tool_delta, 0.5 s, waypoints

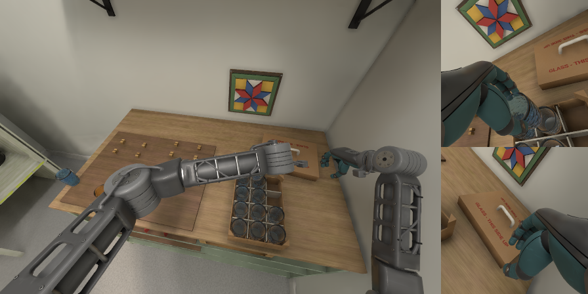R 412 538 340, 0 100 0, -17 0 99, 34, tips 15 22 124, 23 71 125, 6 71 125, -10 41 67. L 148 534 353, -1 100 0, 8 0 -100, 46, tips 16 -15 124, 24 -76 125, 7 -77 125, -11 -44 55. Base. Camera 1572, 0 76 64, 100 0 0

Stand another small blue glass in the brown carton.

R500500499499499500501t500500500i500500500m500500500r500499500 L583519507501500500485t501484498i499507499m500509498r500500500 B500500500
